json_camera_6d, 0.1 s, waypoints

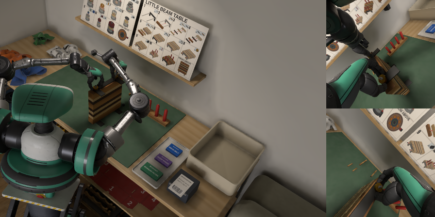R -266 -184 1862, -13 73 67, 41 -57 71, 27, tips 14 26 124, 24 68 125, 6 68 125, -9 42 57, -21 41 51. L -362 -116 1767, -14 73 67, -75 36 -55, 27, tips 15 -26 124, 24 -68 125, 6 -68 125, -10 -40 58, -22 -40 52. Base. Camera 2232, 14 -73 -67
{"right": {"position": [-0.266, -0.184, 1.862], "rotation": [-0.905, -0.364, 0.222, 0.406, -0.575, 0.711], "gripper": 0.027, "thumb": [0.014, 0.026, 0.124], "index": [0.024, 0.068, 0.125], "middle": [0.006, 0.068, 0.125], "ring": [-0.009, 0.042, 0.057], "little": [-0.021, 0.041, 0.051]}, "left": {"position": [-0.362, -0.116, 1.767], "rotation": [0.643, 0.581, -0.499, -0.753, 0.360, -0.551], "gripper": 0.027, "thumb": [0.015, -0.026, 0.124], "index": [0.024, -0.068, 0.125], "middle": [0.006, -0.068, 0.125], "ring": [-0.010, -0.040, 0.058], "little": [-0.022, -0.040, 0.052]}, "base": [0.000, 0.000, 0.000]}

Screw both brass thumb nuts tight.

{"right": {"position": [-0.266, -0.185, 1.862], "rotation": [-0.944, 0.104, -0.312, -0.298, -0.674, 0.676], "gripper": 0.024, "thumb": [0.015, 0.030, 0.124], "index": [0.024, 0.066, 0.125], "middle": [0.006, 0.065, 0.125], "ring": [-0.010, 0.041, 0.066], "little": [-0.021, 0.039, 0.059]}, "left": {"position": [-0.361, -0.117, 1.767], "rotation": [0.980, 0.198, -0.016, -0.144, 0.653, -0.744], "gripper": 0.024, "thumb": [0.015, -0.030, 0.124], "index": [0.023, -0.064, 0.125], "middle": [0.006, -0.065, 0.125], "ring": [-0.010, -0.040, 0.066], "little": [-0.021, -0.039, 0.059]}, "base": [-0.001, 0.001, -0.001]}
